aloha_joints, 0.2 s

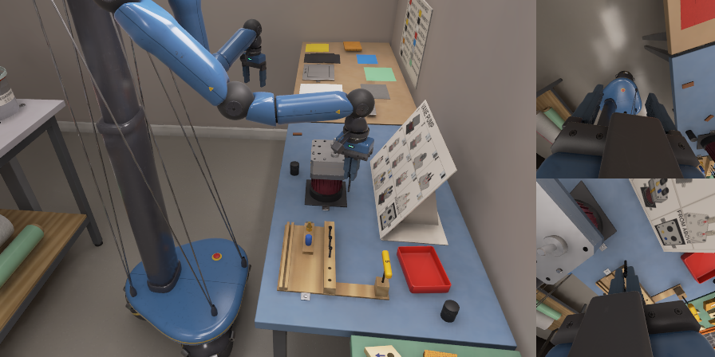R joints -8 35 59 0 -94 -59, 632 -138 994, 0 0 -100, 92 -40 0, 8. L joints 62 -1 112 0 -111 0, 239 516 1003, 0 0 -100, 88 -47 0, 77. Torso joints 845. Base. Camera 539 -1079 1650, -13 80 -59, 99 14 -3
[1.083, -0.018, 1.959, -0.003, -1.942, -0.003, 0.82, -0.139, 0.612, 1.026, 0.000, -1.642, -1.024, 0.09, 0.845, 0.000, 0.000, 0.000]

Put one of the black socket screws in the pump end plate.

[1.083, -0.018, 1.959, -0.003, -1.942, -0.003, 0.82, -0.199, 0.692, 0.963, -0.002, -1.659, -1.436, 0.00, 0.845, 0.000, 0.000, 0.000]
